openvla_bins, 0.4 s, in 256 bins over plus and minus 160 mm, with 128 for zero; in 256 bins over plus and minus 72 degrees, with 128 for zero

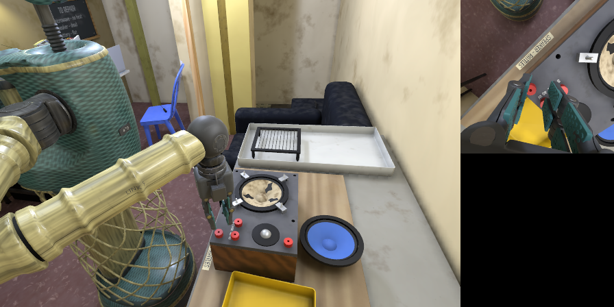R -28 157 656, 8 83 55, 95 -23 20, 29. Base. Camera 1551, -8 -83 -56

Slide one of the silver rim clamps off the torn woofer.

137 110 148 122 64 86 67 128 128 128
